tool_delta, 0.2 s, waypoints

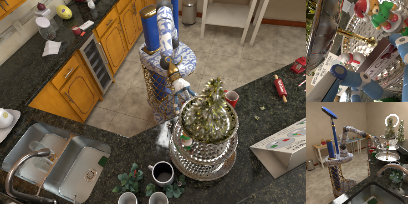R 94 781 512, 41 44 -80, -18 90 40, 86, tips 0 27 98, 59 31 150, -53 28 149. Base. Camera 1110, -9 81 58, 99 12 0

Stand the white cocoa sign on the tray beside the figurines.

R500518538494503499485t500500500i491498501m509499500 B500501500
